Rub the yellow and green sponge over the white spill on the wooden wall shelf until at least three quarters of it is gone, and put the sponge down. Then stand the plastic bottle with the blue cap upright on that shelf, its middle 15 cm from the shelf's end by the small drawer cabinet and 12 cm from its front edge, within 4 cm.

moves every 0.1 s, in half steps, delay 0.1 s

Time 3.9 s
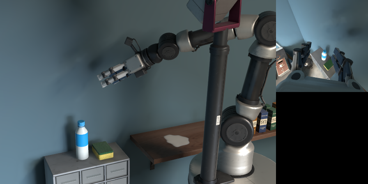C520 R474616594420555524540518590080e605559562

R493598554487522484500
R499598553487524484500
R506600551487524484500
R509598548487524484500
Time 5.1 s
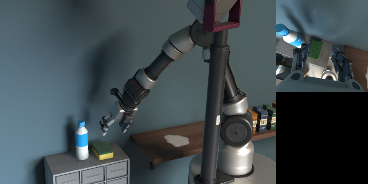C520 R476677615467581549587506548080e553565572

R482512471516512496500
R485502476513508499500
R491500485508504500500
hold
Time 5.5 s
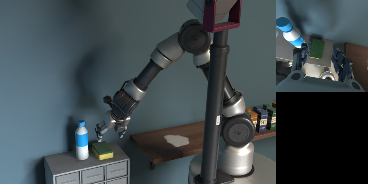C520 R473678610473577558591501542080e547568569

hold
R502500500
hold
R498504500500500500494
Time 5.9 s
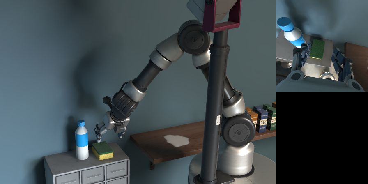C520 R473678610473576558591500542080e546569568

R485524501
R475542500
R474550504
R477548509
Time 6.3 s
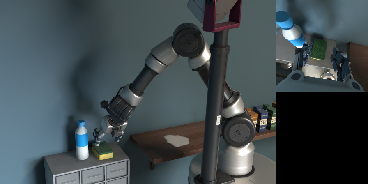C520 R470684610473576558591500542074e541571569

R485542517
R489538518500500500494
R492532517
R495524513
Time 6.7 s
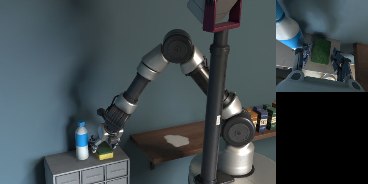C520 R467693613473576559591500542073e533577570

R499512506
hold
hold
R500500500500500500483
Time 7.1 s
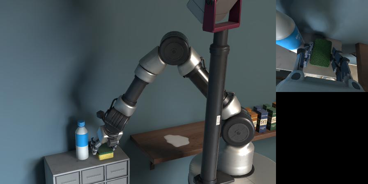C520 R466695614473576559591500542068e531579572

hold
hold
hold
hold
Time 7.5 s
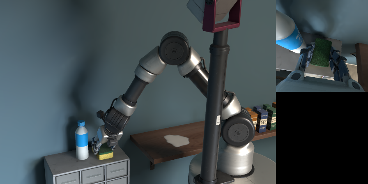C520 R466695614473576558591500542053e531579572

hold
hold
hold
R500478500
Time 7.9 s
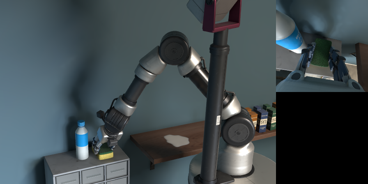C520 R466695614473576558591500542052e531579572

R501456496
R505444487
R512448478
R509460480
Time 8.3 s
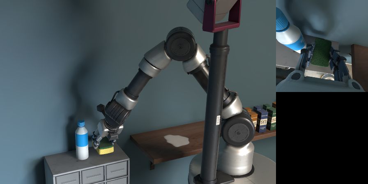C520 R467686612473577558591500542056e536575571

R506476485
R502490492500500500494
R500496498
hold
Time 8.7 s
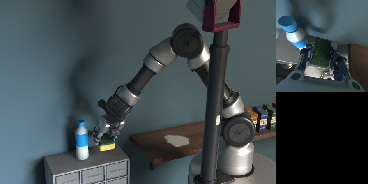C520 R468682610473576558591500542056e541572569

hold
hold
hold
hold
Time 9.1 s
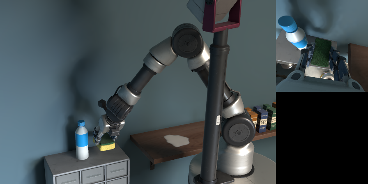C520 R468682610473576558591500542052e541572569

hold
R519500505500508500500
R541500510500518500500
R563500513500528500500
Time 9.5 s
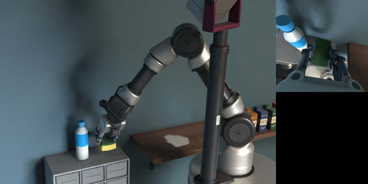C520 R471682610475576559592500538051e541571569

R576502517500534500500
R584502519500538500500
R586504519500540498500
R586504519500540498500
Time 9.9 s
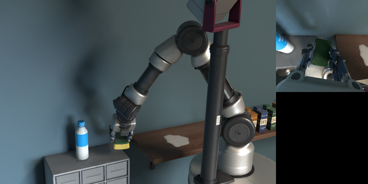C520 R489682614492576564599500511051e545569569

R584502519500538500500
R586502519500538500500
R588502520500540498500
R586502519500540498500
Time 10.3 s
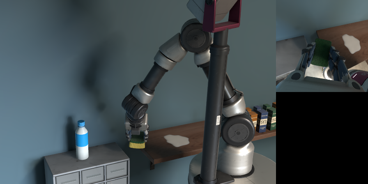C520 R507682618510576564599500484051e548567571

R584504519500540500500
R584504517500540500500
R584502517500538500500
R586502517500538498500
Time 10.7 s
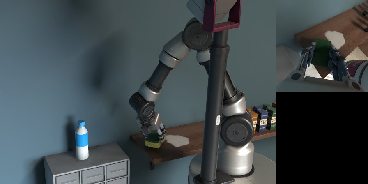C520 R522683621525577559591501460051e551566573

R584502519500538498500
R574506516500534500500
R565510514500528500500
R547522510500520500500
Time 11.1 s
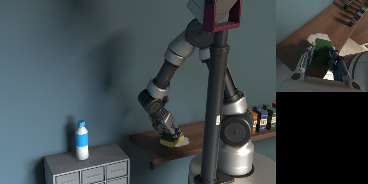C520 R539684624539577551578501438051e554565577

R532532506500512498500
R516532502
R510526500
R504514499
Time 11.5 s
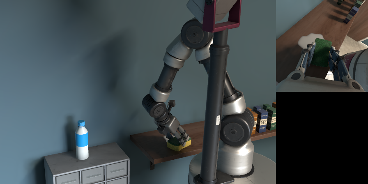C520 R545690625544576548573500432052e551568581

hold
R502504500
R501504502498500500500
hold
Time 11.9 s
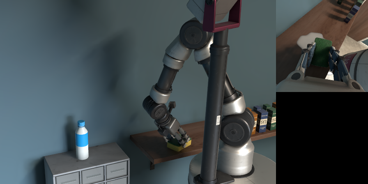C520 R545691625544576548573500432052e550568581

hold
R520504519
R537504540
R548504557
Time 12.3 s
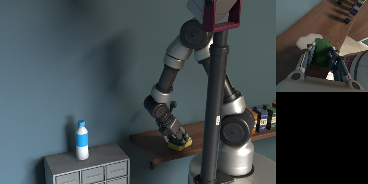C520 R548691628544577547573500432052e552567583

R546506565
R518506562
R485504552
R458504529
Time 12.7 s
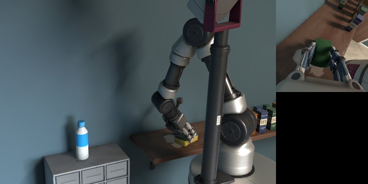C520 R553691640544577546573499432052e554568590

R444504501
R436502474
R435502463
R438504485
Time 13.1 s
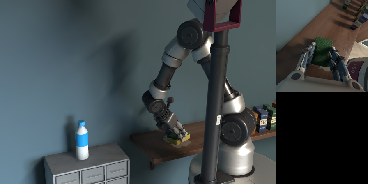C520 R543691638545576547573499432052e549570589

R449504516
R474504545
R502502560
R521500557
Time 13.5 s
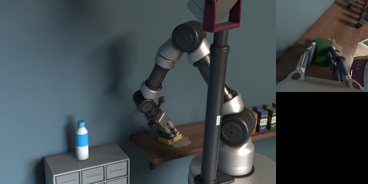C520 R536691642545576547573499432052e545573589

R528496546
R518482527
R502466509
R491462496
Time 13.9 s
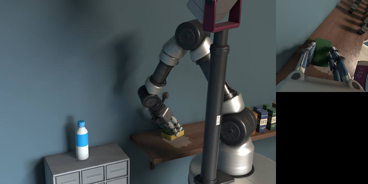C520 R540689649544577547573499432052e549572593

R489470493
R493484496
hold
R500500502
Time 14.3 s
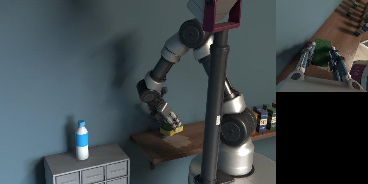C520 R538684648544577547573500432051e552569590

hold
hold
R480500489500492500500
R456500477500482500500
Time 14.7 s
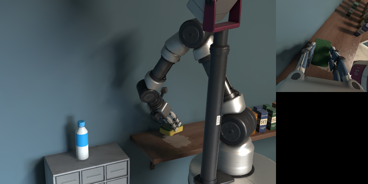C520 R538684648544577547574500432051e552569590

R433500463500472500500
R420500455500466500500
R413502452500462500500
R411502451500460500500
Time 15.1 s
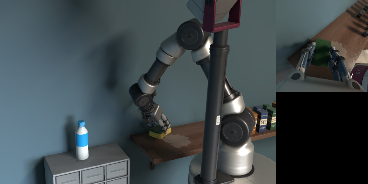C520 R521684639531576557588500452051e547570583

R412502449500460500500
R412502449500460502500
R412502449500460502500
R411502451498462500500
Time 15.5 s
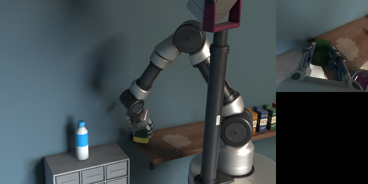C520 R505684630516576563597500476051e544570578

R409502451498462500500
R411502451500462502500
R414502450500462502500
R417502453500462502500
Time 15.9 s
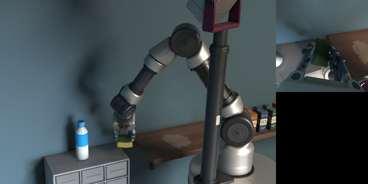C520 R486684620498576565600500503051e540572572

R431510464500468500500
R447518481500478500500
R469532501498488500500
R484540513
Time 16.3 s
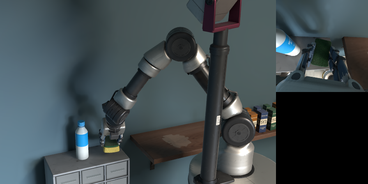C520 R473687614486576563597499523051e536575569

R497538514500498502500
R498528508500500502528
R501516502
R500504500
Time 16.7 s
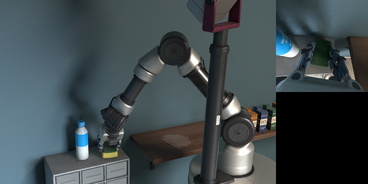C520 R472694616485577562597500524057e531579571

hold
hold
hold
hold
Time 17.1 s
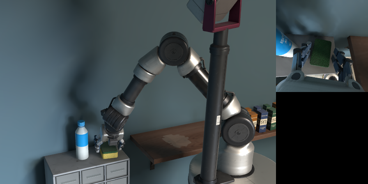C520 R472694616485577562597500524080e530579571

hold
R504484483
R509466463
R508450444502500500500
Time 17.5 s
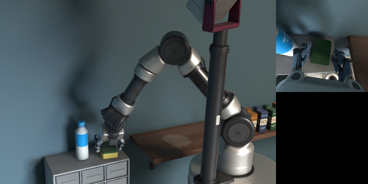C520 R472691613484577562597500524080e533577569

R500446434
R472452431504500501500
R445462431506500501500
R429470429508502502500
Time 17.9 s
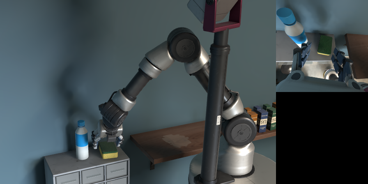C520 R467681599484575564597500524080e536575562

R427472430508502502500
R436476441506500501500
R449482454504500501500
R465488469504500501500
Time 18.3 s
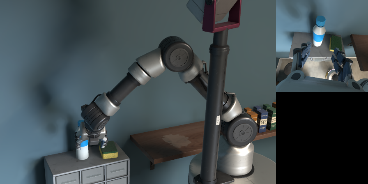C520 R454676586484572568597500523080e529581555

R478492480
R490496491
R497498497
hold
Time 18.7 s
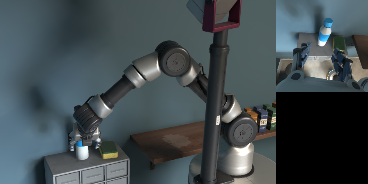C520 R451675584484571569597500523080e528583553

hold
R495506519
R490514541
R486520558
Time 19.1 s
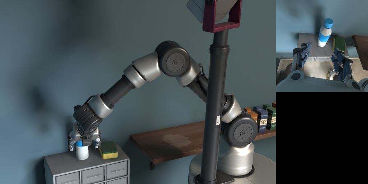C520 R450676586484571569597500523080e527583554

R482524564
R484524564
R485522560
R487518552
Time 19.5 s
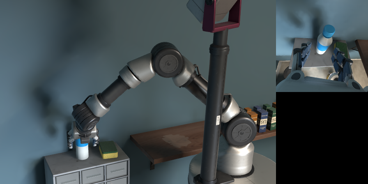C520 R447681599484571569597500523080e524586559

R489514543500498500479
R492510531
R495506521
R498504510
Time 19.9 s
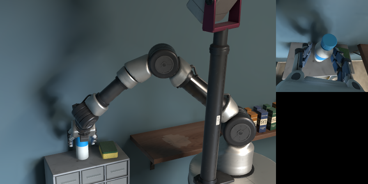C520 R445683607484571568597500524071e521588564

hold
hold
R500500500500500500487
hold
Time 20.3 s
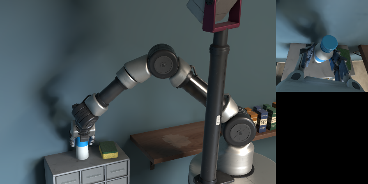C520 R445684608484571568597500524059e521588565

hold
hold
hold
hold
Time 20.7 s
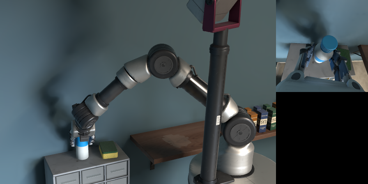C520 R445684608484571568597500524058e521588565

hold
hold
hold
hold
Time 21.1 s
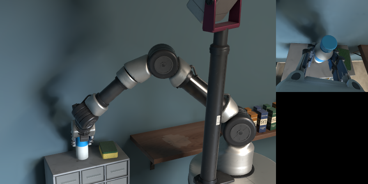C520 R445684608484571568597500524049e521588565

R500476500
R500452500
R506438501
R516442504
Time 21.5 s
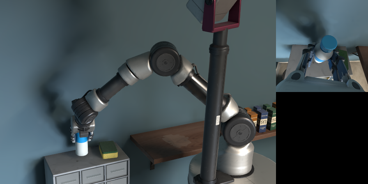C520 R445678608483571568597500524049e523586565

R517458506
R515476506
R509490504
hold
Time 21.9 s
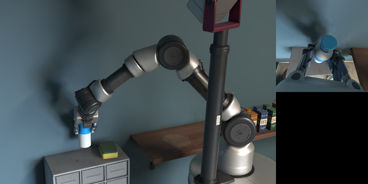C520 R448670609483571568597500524049e528581565

hold
hold
R525500508500506500500
R551500517500512500500
